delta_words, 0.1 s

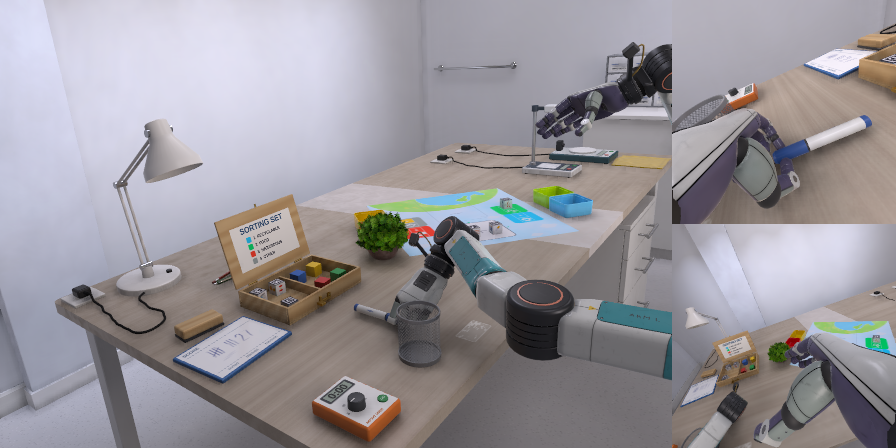R 454 210 1123, -75 59 -30, -35 4 94, 93, tips 15 -10 122, 21 103 119, 4 105 123, -13 105 119, -28 101 98. L 90 580 997, -29 95 13, 59 7 80, 0, tips 19 -34 104, 19 -61 104, 7 -32 75, -8 -29 69, -16 -30 60. Camera 585, -3 32 95, 100 8 0

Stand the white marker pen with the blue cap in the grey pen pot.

R right 0 tipaway 0 L left 1 up 26 away 3 tipnear 2 cw 2 tipright 1t500490494i501511494m500501497r500501497l500500499
